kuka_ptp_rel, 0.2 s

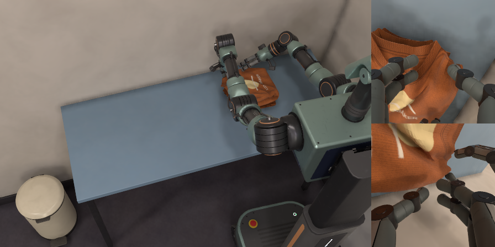R joints 50 -16 39 36 -74 -109, 662 94 133, 11 73 -67, -46 64 62, 10, tips 0 -14 146, 12 12 147, -12 13 147. L joints 47 -3 55 5 -103 -163, 635 184 104, -3 -11 -99, 97 24 -6, 39, tips 0 28 145, 12 -27 147, -12 -28 146. Torso joints 751. Base. Camera -533 661 1616, 53 -13 -84, -22 -97 1

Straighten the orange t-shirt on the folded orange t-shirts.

R: PTP_REL {A1 0.03, A2 0.01, A3 -0.06, A4 0.02, A5 0.02, A6 -0.02}
R: GRIP(10.1)
L: PTP_REL {A1 -0.44, A2 -0.02, A3 -0.83, A4 -0.62, A5 1.24, A6 -0.22}
L: GRIP(31.8)
L: SET_thumb({thumb_x 0.0, thumb_y -2.2, thumb_z -0.2})
L: SET_index({index_x 0.0, index_y 1.9, index_z -0.2})
L: SET_middle({middle_x 0.0, middle_y 0.0, middle_z 1.0})
